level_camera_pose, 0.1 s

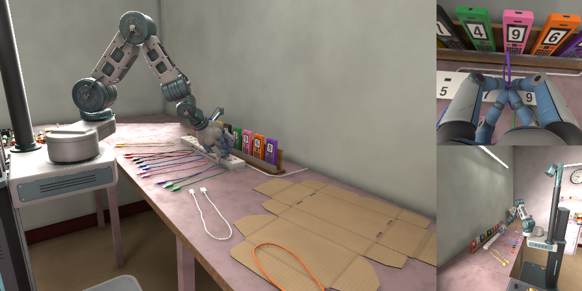R 29 362 1089, 53 76 38, 1 44 -90, 8, tips 0 -20 154, 18 0 154, 0 7 151, -9 0 152. Base. Camera 416, 0 30 95, 100 -1 0
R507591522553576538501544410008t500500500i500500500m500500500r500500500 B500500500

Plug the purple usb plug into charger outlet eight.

R508590523553576538502544410000t499528482i461496469m500468471r533500470
